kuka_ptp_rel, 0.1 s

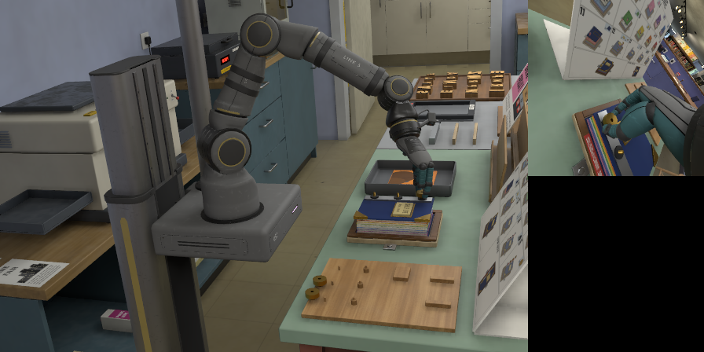R joints -41 20 -33 107 -33 49 93, 497 -6 71, 0 0 -100, 48 -88 0, 10, tips 13 24 105, 13 54 106, 5 38 53. Torso joints 503. Base. Camera 635 -1274 588, -34 88 -34, 94 32 -10

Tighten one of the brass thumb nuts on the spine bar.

PTP_REL {A1 0.41, A2 2.43, A3 -0.15, A4 -3.15, A5 2.49, A6 4.05, A7 3.13}
GRIP(0.0)
